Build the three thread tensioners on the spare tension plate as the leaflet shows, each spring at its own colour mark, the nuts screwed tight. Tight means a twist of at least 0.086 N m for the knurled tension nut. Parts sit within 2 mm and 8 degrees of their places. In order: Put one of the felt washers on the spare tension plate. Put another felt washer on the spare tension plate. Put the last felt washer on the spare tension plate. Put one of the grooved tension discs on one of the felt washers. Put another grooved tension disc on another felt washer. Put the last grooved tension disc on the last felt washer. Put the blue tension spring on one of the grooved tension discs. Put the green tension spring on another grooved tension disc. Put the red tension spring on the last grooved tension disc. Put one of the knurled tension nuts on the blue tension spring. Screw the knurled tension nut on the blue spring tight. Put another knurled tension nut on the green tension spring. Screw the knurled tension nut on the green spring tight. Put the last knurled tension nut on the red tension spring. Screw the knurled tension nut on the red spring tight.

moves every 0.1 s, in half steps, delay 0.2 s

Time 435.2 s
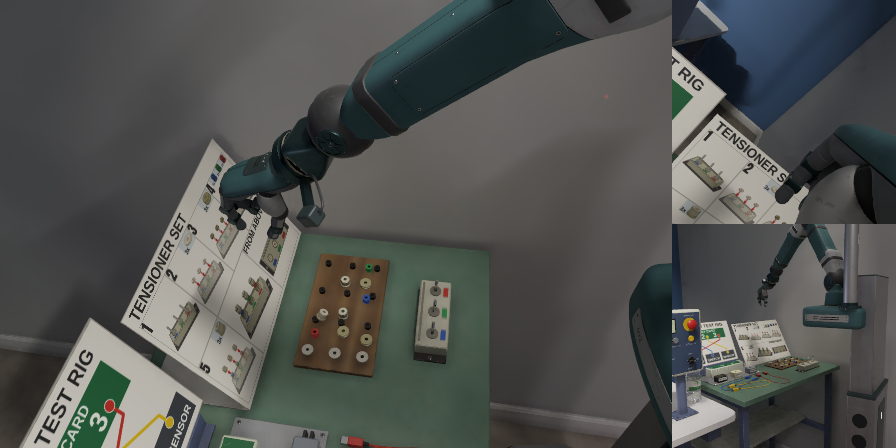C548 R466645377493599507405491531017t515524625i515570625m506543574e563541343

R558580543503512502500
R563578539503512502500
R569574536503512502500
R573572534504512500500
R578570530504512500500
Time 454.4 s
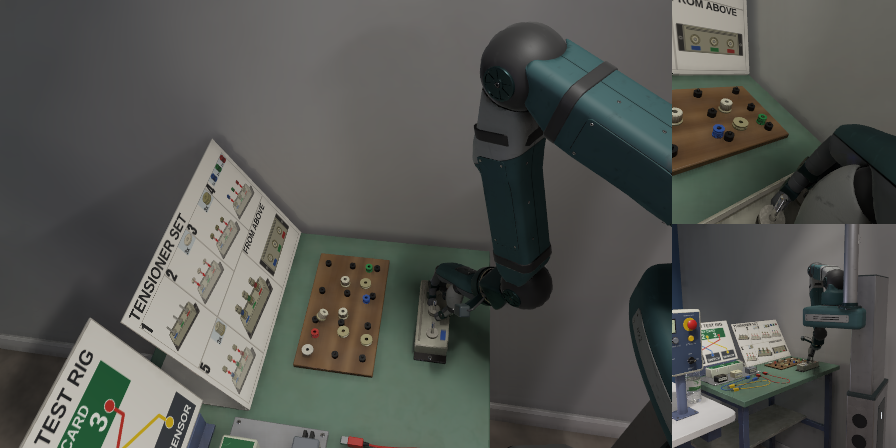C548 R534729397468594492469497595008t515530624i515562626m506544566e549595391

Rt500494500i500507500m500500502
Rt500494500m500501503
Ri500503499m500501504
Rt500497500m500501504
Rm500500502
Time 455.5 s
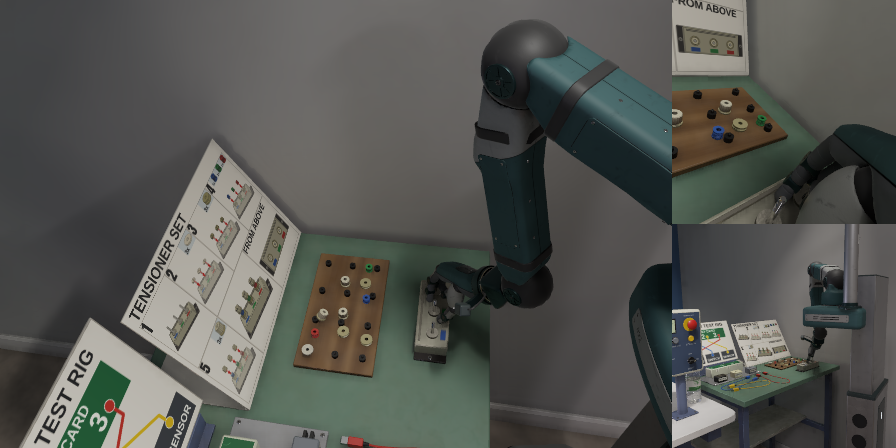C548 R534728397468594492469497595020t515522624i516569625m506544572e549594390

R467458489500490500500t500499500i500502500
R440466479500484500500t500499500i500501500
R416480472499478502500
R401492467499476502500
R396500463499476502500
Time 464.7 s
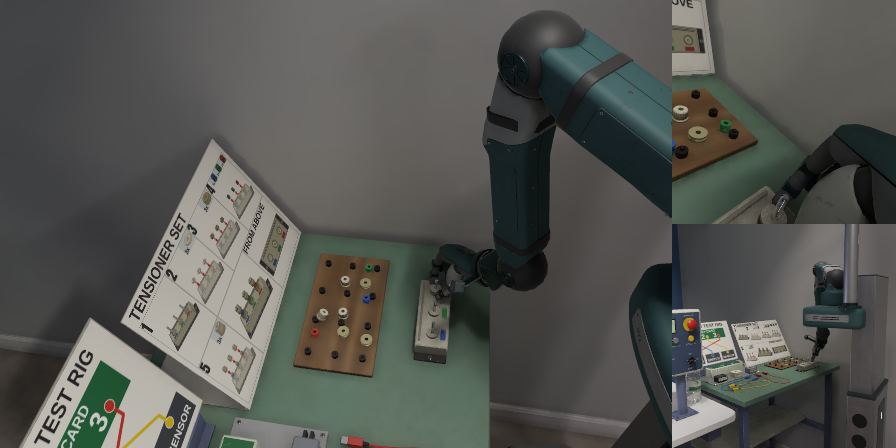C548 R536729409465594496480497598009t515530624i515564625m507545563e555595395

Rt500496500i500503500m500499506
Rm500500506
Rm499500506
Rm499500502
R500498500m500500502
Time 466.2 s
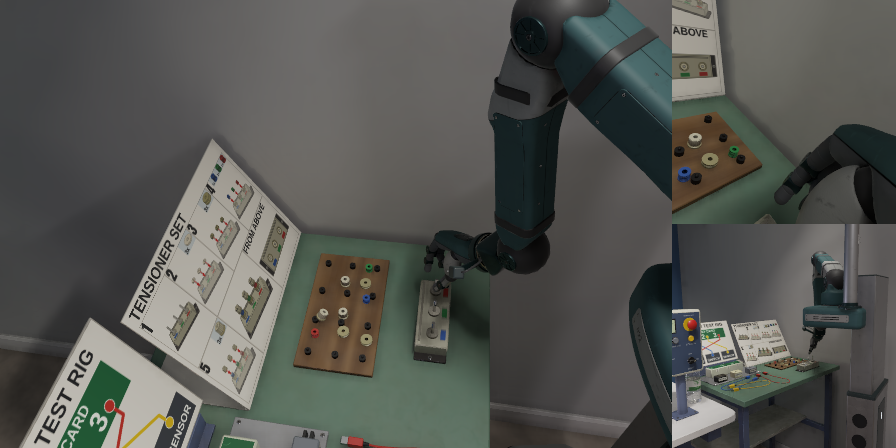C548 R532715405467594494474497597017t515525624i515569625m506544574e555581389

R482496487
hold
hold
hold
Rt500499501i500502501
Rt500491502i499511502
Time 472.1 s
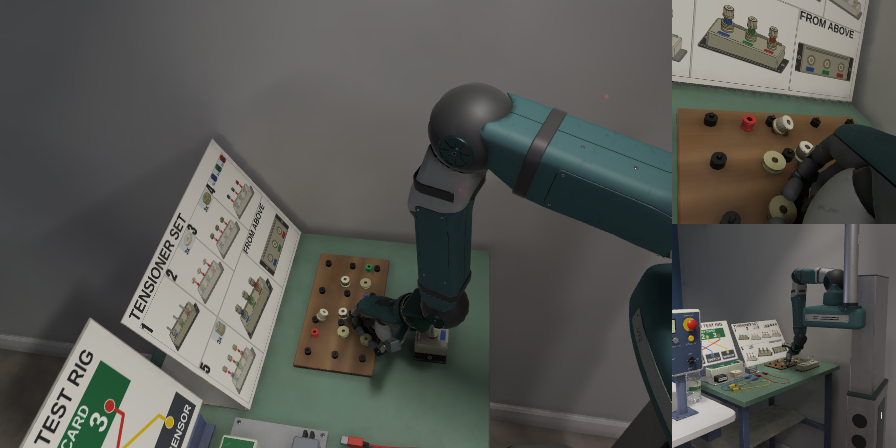C548 R500740386475595483442500582008t518530606i518563608m506544567e533603374

R513454498500502500500m500500501
R526442500500504500500
R546434498500506500500t500501500m500500502
R568434497500510500500
R585444496500512500500
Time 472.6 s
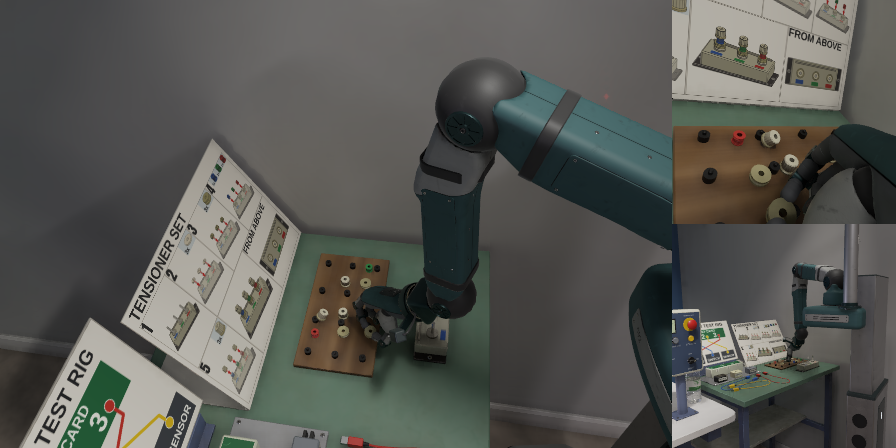C548 R503730386475595483444500583008t517529606i518562608m506544566e535593374

R593460494500514500500t500502499i500496499
R588482495500514500500t500503499m500500499
R573504496498514499500i501495498
R550518498498510499500t500503498m500500498
R529522499i501496498
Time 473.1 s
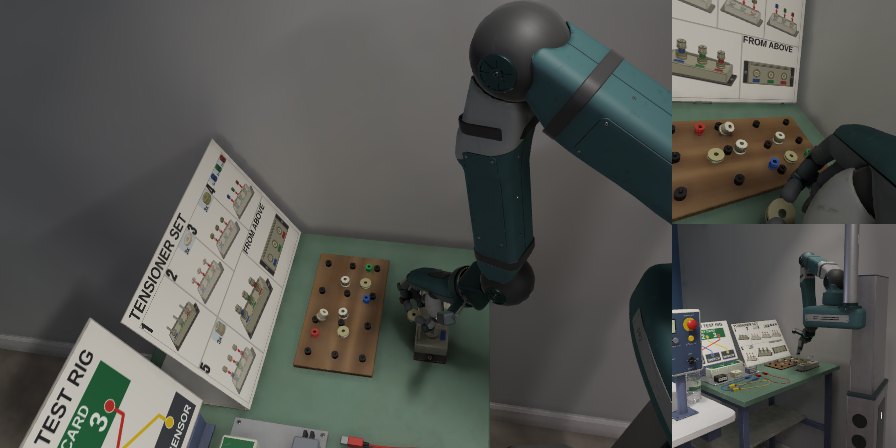C548 R523718385473595486453499588008t518530607i518562608m506544567e543582378

R513518501t500501499
Rm500500501
R502502501500500500500m500500502
Ri500497499
R500500500
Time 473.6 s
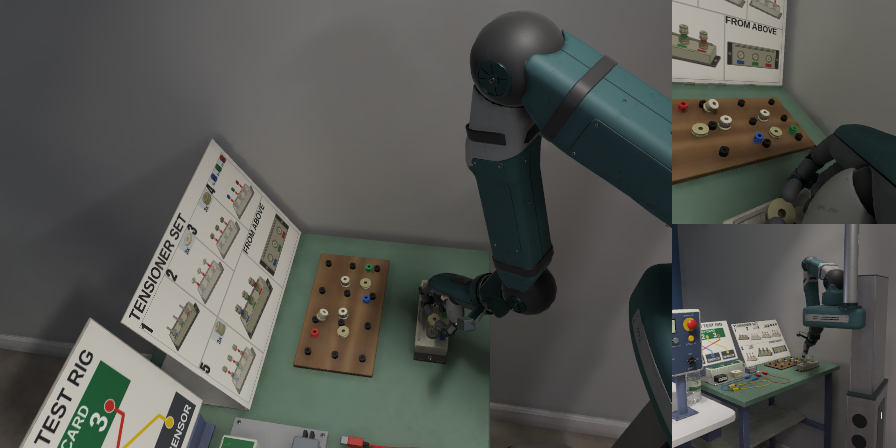C548 R531722385473595487457500590008t518530607i518562608m506544566e544588383

hold
R499504502
R499506502
R499508502
R499510502
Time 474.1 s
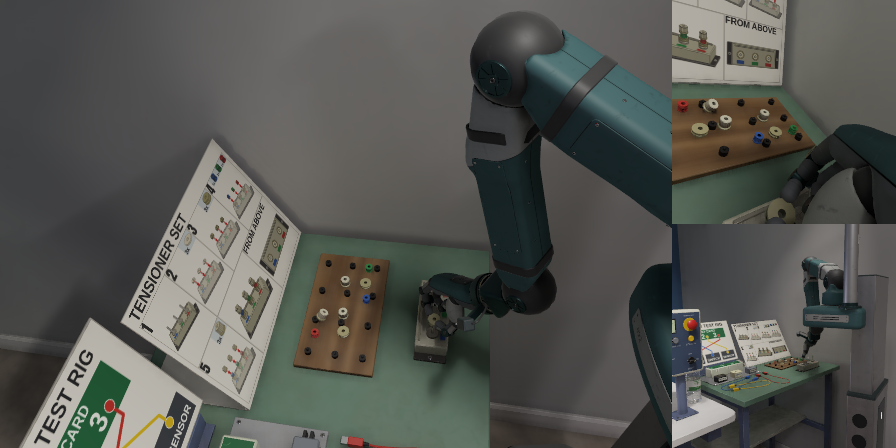C548 R531722385473595487457500590008t518530607i518561608m506544567e544588383

R500514500
R500520500
R497526501i501496499
R499532502t499502500
R499528502t499502499
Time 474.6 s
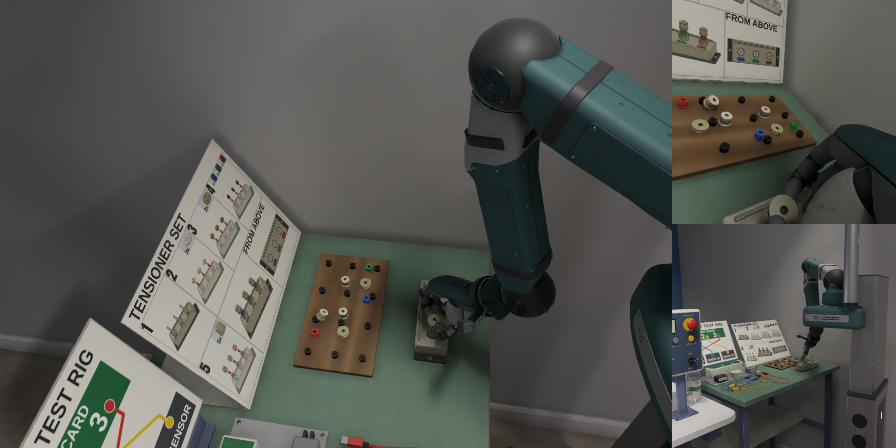C548 R531724385472595487457500590007t519530606i518562608m506544567e544590383

R500522500t499501499i500497499
R499514502
R499508502
hold
hold
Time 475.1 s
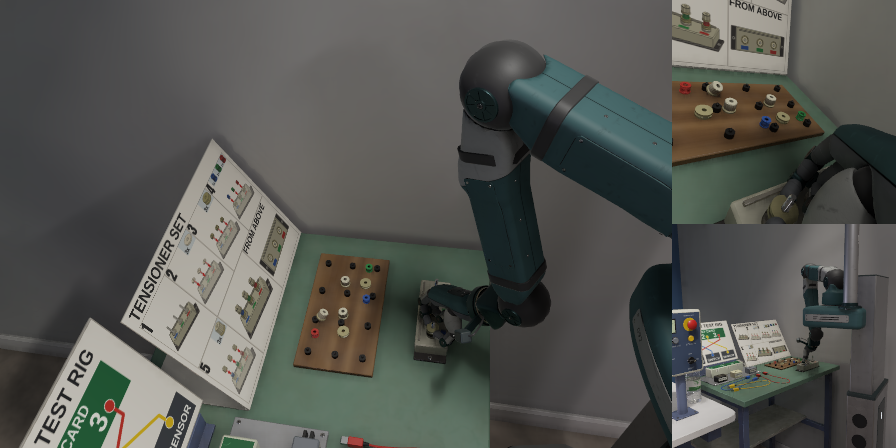C548 R530731385473595487457500590008t518530607i518561609m506544567e542597384

Rt499502499i501497498
Rt499503498i501496498m500501500
R497504501
R497508501m501501499
R497510501t499501499i500498499
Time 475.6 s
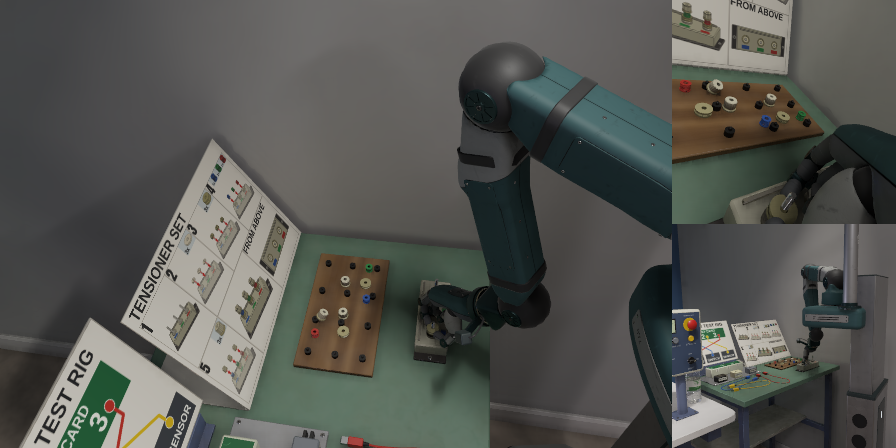C548 R531731386473596488457499590007t518530607i518561608m506543566e542597385

Rt499500500i500499500m500500501
Rt500497500i500502500
Rt500495501i500504500
R489502498t499493501i499508499m500500502
Rt499497499m500502506
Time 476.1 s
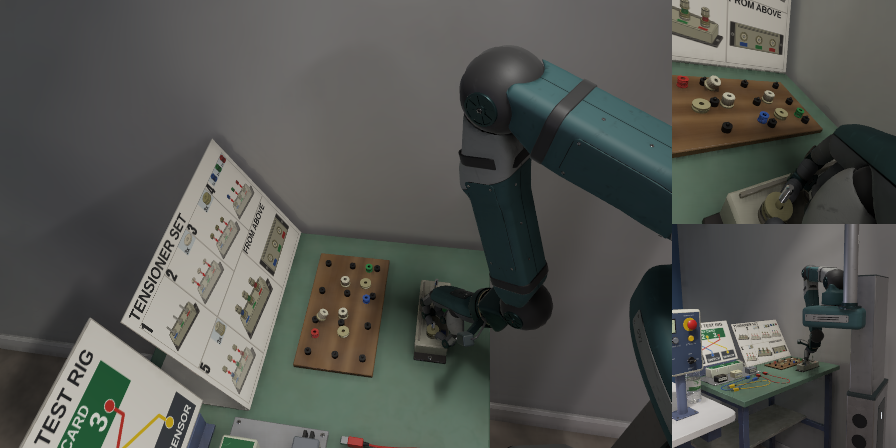C548 R532732386473596489457499590008t518529607i518562609m506542564e543599386

Rt499500499m500501508
Ri500501500m500501508
Rm500502508
R487500502m501502508
R487494502
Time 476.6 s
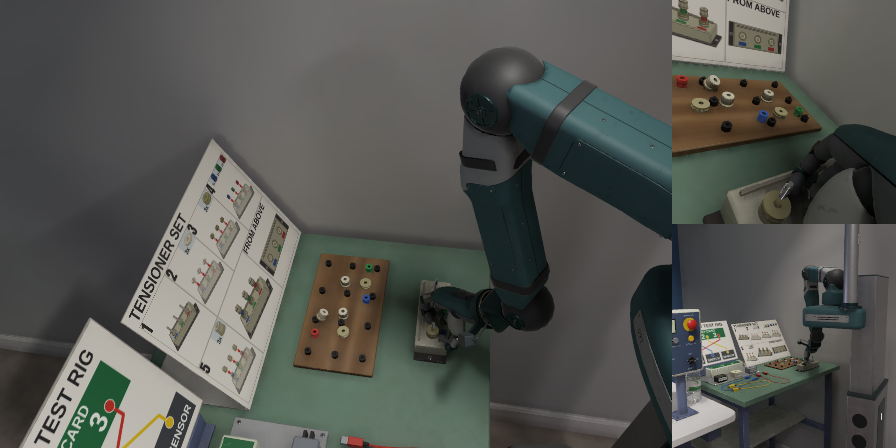C548 R532733386472595489458499591016t517524607i517569608m506541569e543600386

R485486502m500504507
R485474502m499505507
R485462502m499506507
R477456511499494497500t500499500i500501500m499507506
R466454524504490493500m499508505
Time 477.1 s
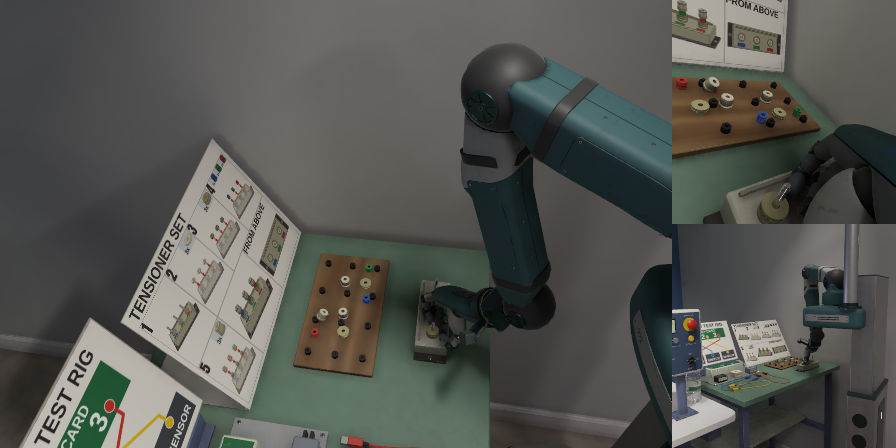C548 R532731385472595488458499591015t517524607i517569608m507540575e543598385

R458464533505484489500m499503500
R448480543509478485500m500498496
R440494552512474484500m500498498
R436506557513472482500m500499499
R438516558512472481500m500499499
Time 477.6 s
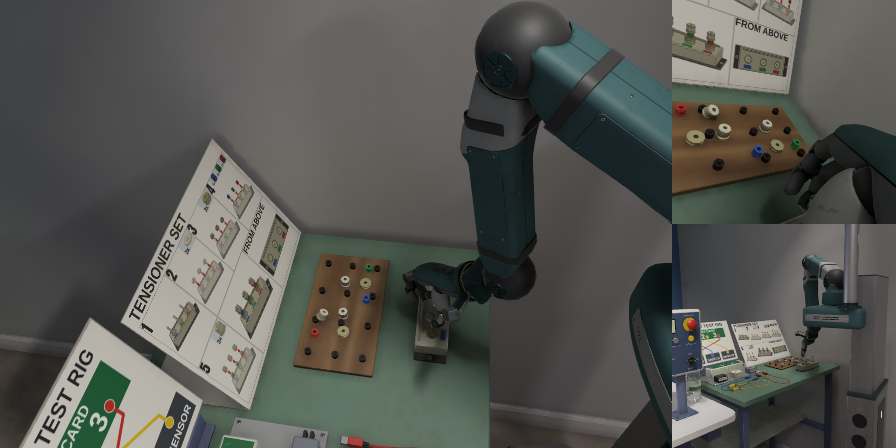C548 R524722392480597490449498586020t517524607i517570608m506547578e545584382

R441524557511474483500
R447526552511476486500m500499498
R453528546510478487500m500499498
R464528534508484491500
R476524523506490494500
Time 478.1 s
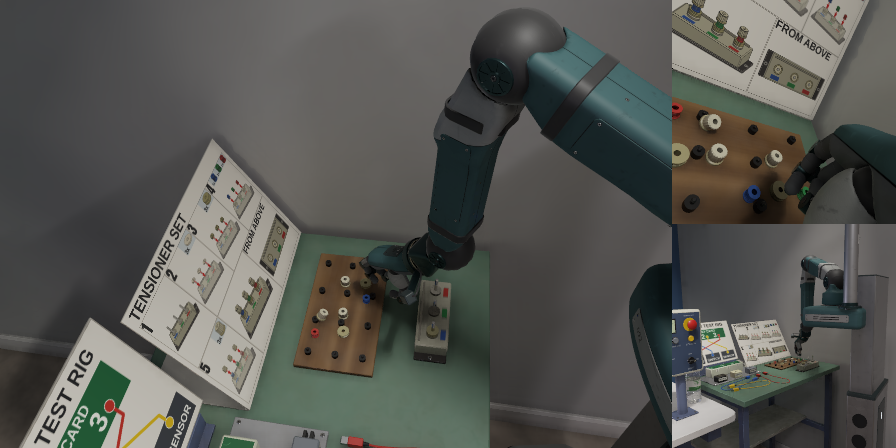C548 R509726407497600498429499571019t517523607i517570608m506545576e543587382

R488516511504494498500
hold
hold
hold
R496504514500502500500
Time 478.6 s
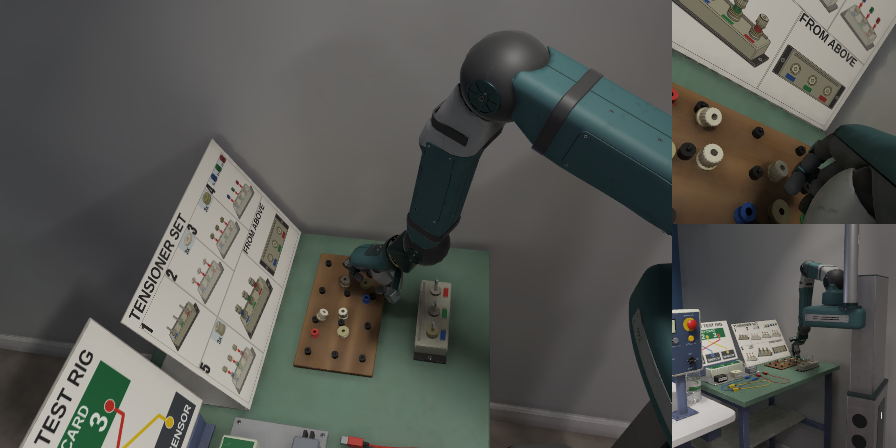C548 R503731412502600502423500564019t517523607i517570608m506544574e542593383

R494510529500504500500
R492518535500504500500
R493524531500504500500
R496530518
R499530509
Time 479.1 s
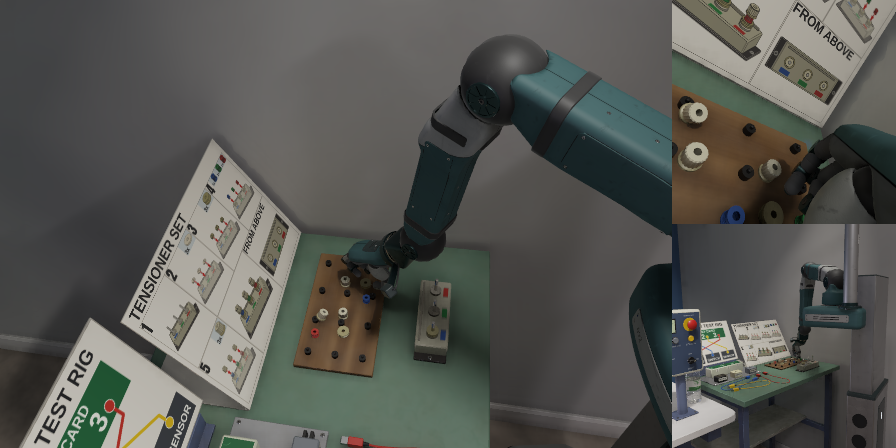C548 R502733417502600502424500565019t517523607i517570608m506544574e543596384

R501524503
R499516502
R500508500
hold
Rt500505499i500495500
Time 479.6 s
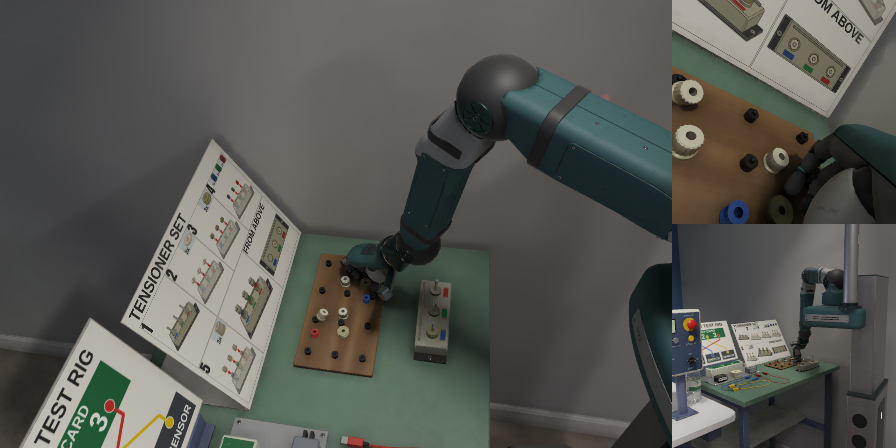C548 R502740420502600502425500566019t517523607i517570608m506544574e542603386

Ri500495500
Rt500504500i500495500
Rt500502500i500495500
hold
Rt500502500i500495500
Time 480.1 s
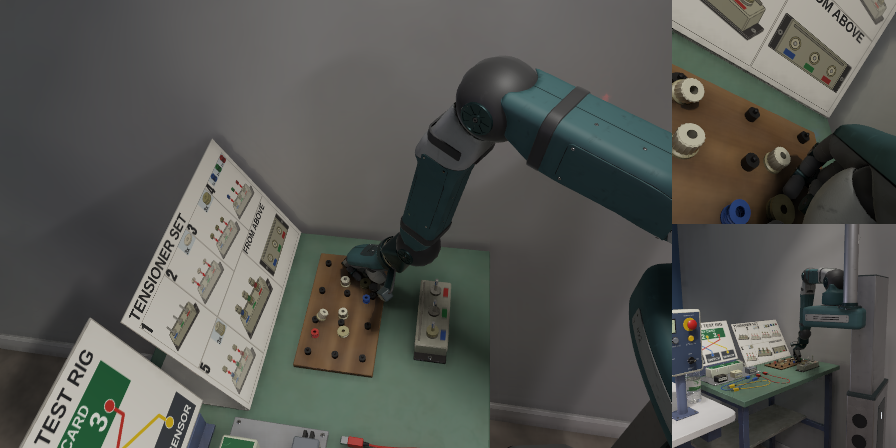C548 R502740420502600502425500566012t517528606i517566607m506544574e542603386

Rt500499499i500499499
Rt500502499i500498499m500500497
hold
Rt501504499i501497499m500500497
Ri501496499m500500497
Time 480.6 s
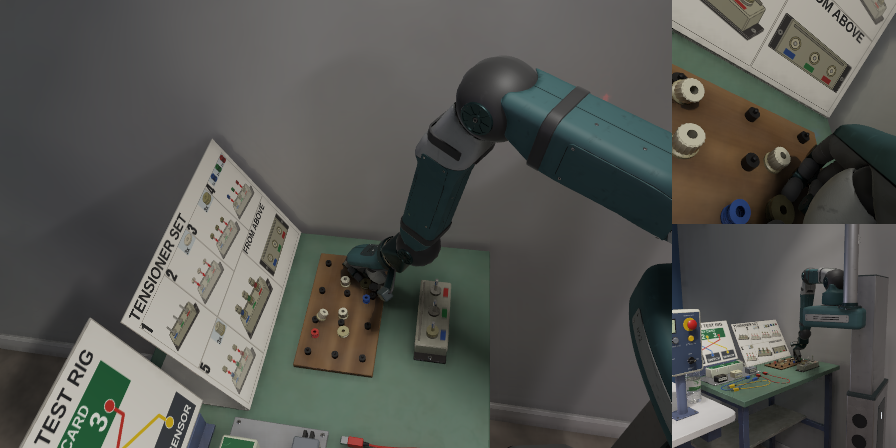C548 R502740420502600502425500566010t517528606i518563607m506544573e542603386

Rm500500497
Rm500500497
Ri500496498m500500497
R500494500
R500486500t499502499m500500497
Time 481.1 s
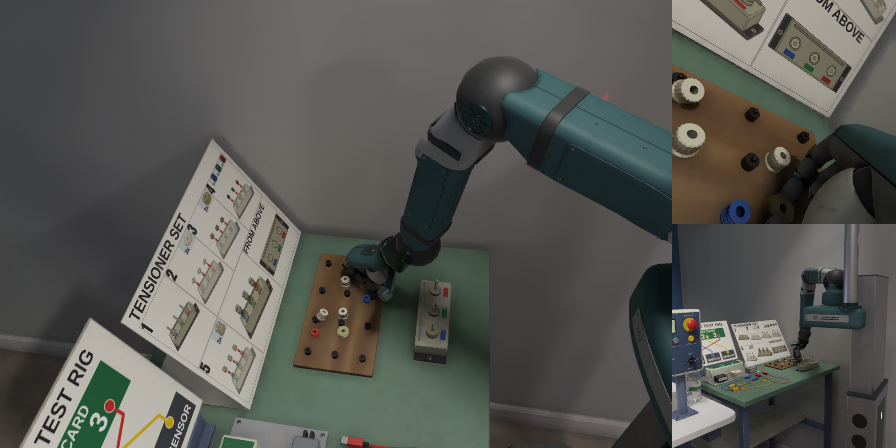C548 R502740420502600502425500566008t518530606i518562608m506544568e542603386

R503474499
R508466495
R516454489
R529446480500502500500
R546440467
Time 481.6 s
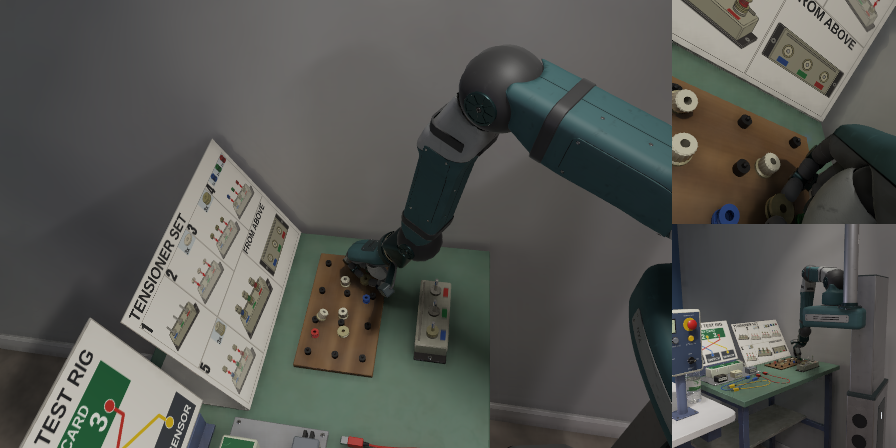C548 R502735419502600502425500566008t518530606i518562608m506544565e543598385

R560442457500502500500
R571452450500504500500
R576464446
R576478446498504499500
R574490449498504499500
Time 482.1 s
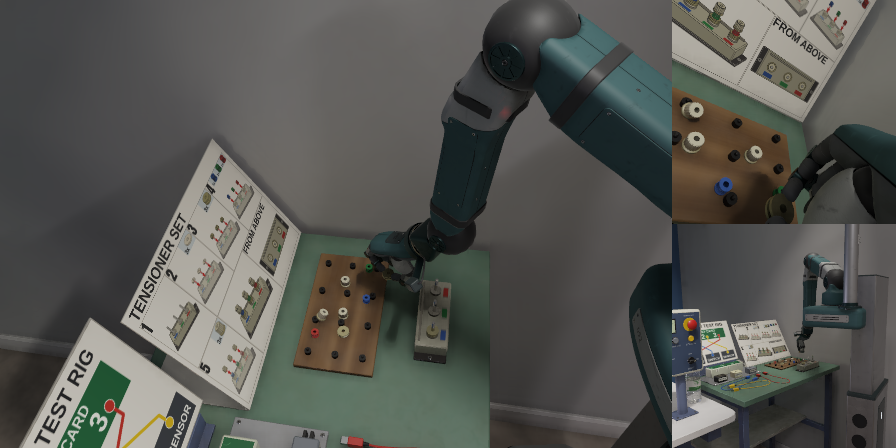C548 R515721411501600503426499568008t518530606i518562608m506544564e548582383

R561504458498504499500
R545516469
R528522482500502500500
R515520491
R507512497
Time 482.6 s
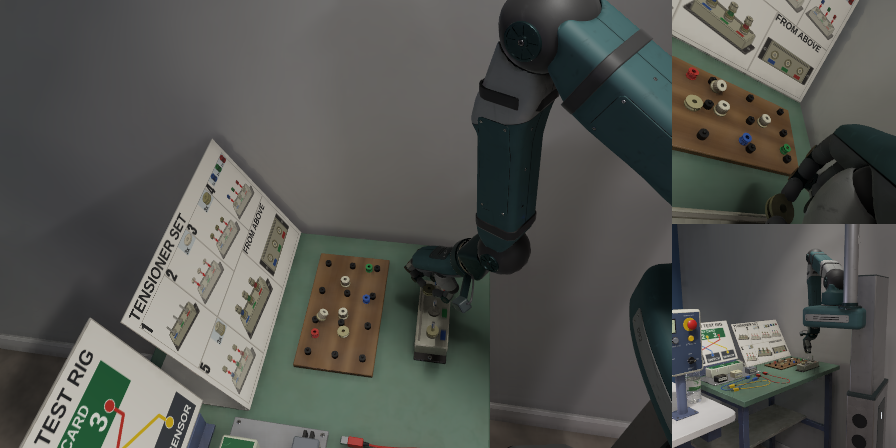C548 R532719399502600502429500570008t518530606i518562608m506544564e550579384

hold
R500500500
hold
hold
R500504500
R500508500
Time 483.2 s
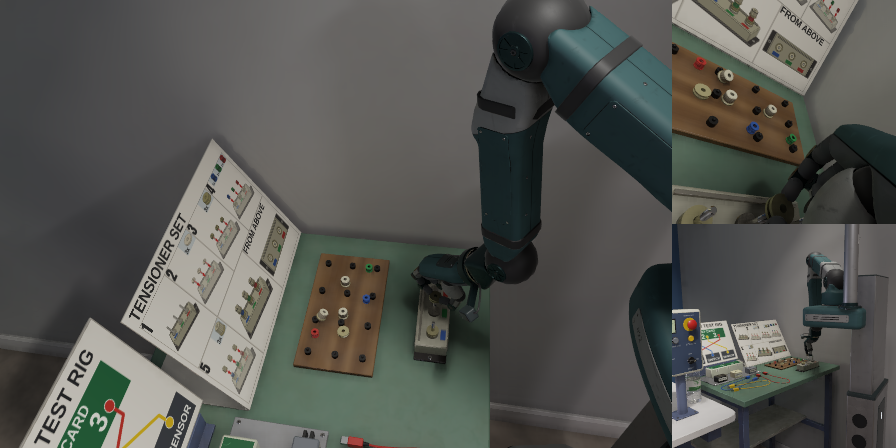C548 R534722398502600502429500571008t518530606i518562608m506544564e550582385

R500510500
R500508500
R500510500
R500512500
R500518500
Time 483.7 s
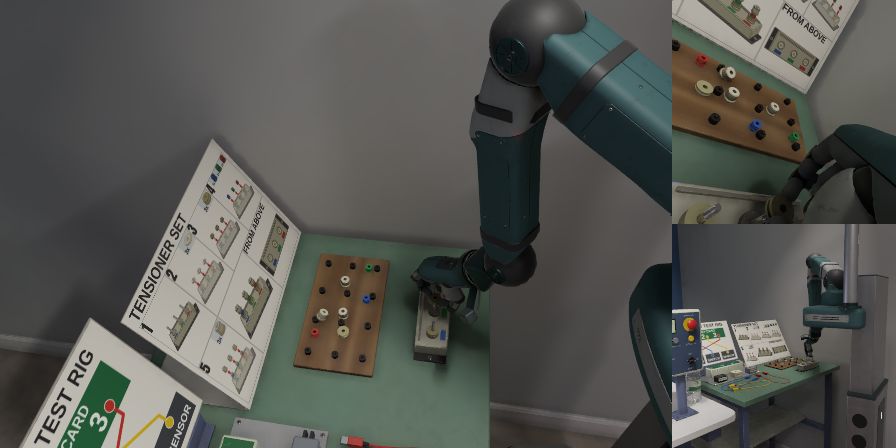C548 R534724398502600502429500571008t518530606i518562608m506544564e549583386

R500524500
R500528500
R500526500
R500518500
R500510500
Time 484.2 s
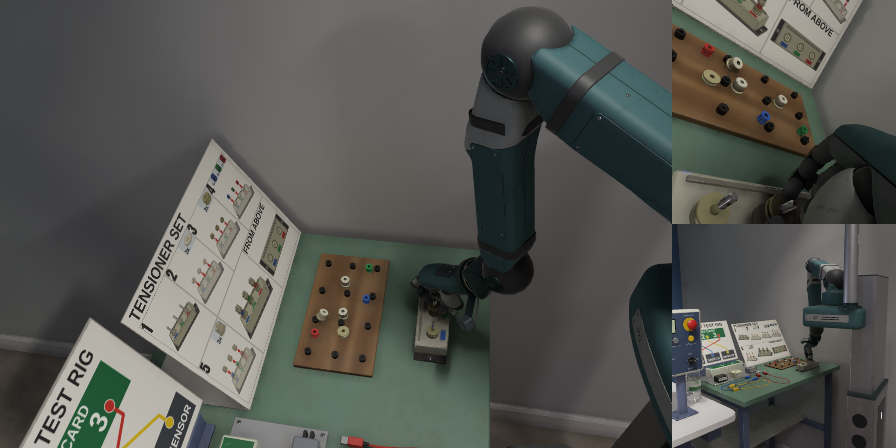C548 R534730398502600502429500571008t518530606i518562608m506544564e548589387

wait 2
R500500500
hold
Rt499501499
Rt499500500i500499500
Rt500499500i500501500
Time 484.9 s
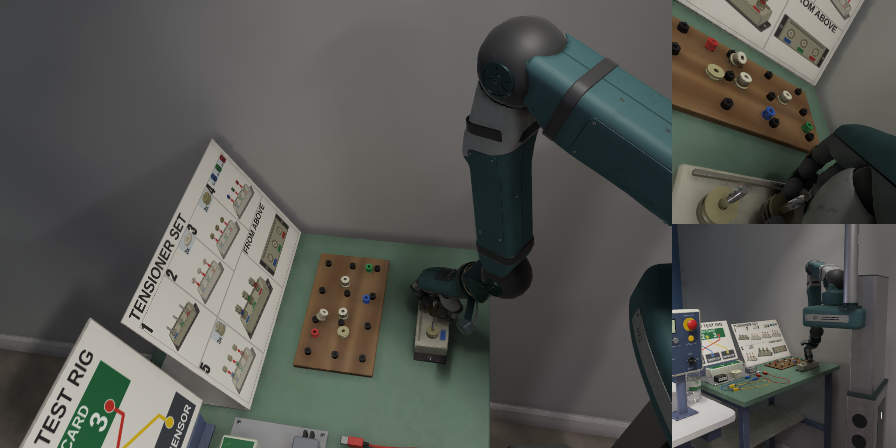C548 R534732398502600502429500570008t518530606i518562608m506544564e547592388

Rt500496501i500503500
Rt500495500i500505499
Rt499495500i499506500m500499504
Rt499498499i499503500m500500506
Rm500500506
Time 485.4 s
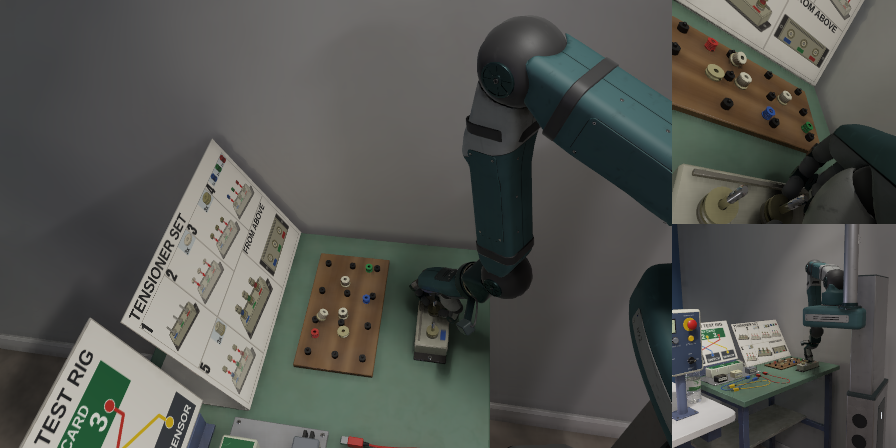C548 R534732398502600502429500570013t518527607i518566608m506544564e547592388

Rm500500505
R500498500m500500504
R500496500
R500490500
R500482500
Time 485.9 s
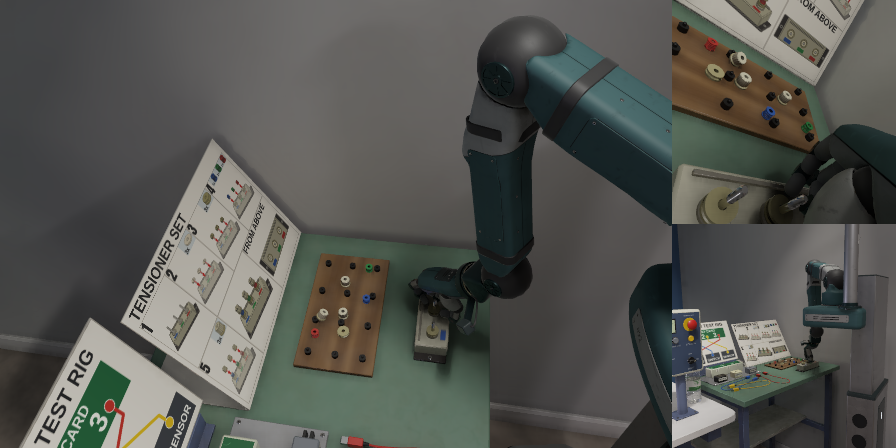C548 R534732398502600502429500570016t517524606i517569608m506543573e547592388

R501476498
R497470498t500499500i500501500
R482464496501492498500
R462462488502484497500
R441474482506474494500
